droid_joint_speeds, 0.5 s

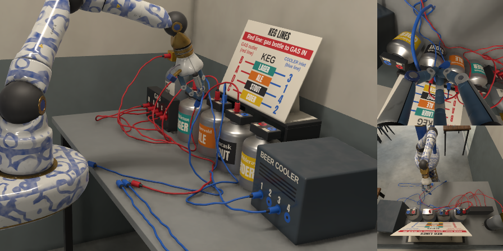R joints -56 41 -63 90 47 51 -104, 629 135 1046, 39 3 -92, 6 100 6, 0, tips 0 -10 147, 1 1 145, -10 4 148. Torso joints 544. Base. Camera -122 -1206 1478, 45 83 -33, 89 -46 6

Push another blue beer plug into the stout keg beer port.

[0.41, 0.53, 0.27, -0.81, 0.10, 1.06, 0.81, 1.00, 0.000, 0.000, 0.000, 0.000, 0.000, 0.000, 0.000, 0.000, 0.000, -0.001, 0.000, 0.000, 0.000]
